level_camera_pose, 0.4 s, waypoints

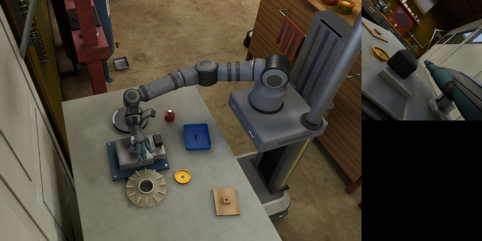R -102 970 661, 8 88 -46, 16 -47 -87, 24, tips 46 87 62, 23 121 81, 4 126 89. Base. Camera 1011, 3 76 65, 100 -4 0
R475743415508588454516453413024t500500500i500500500m500500500 B500500500

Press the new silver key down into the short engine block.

R474747415509588454516453413024i500501499m500503496
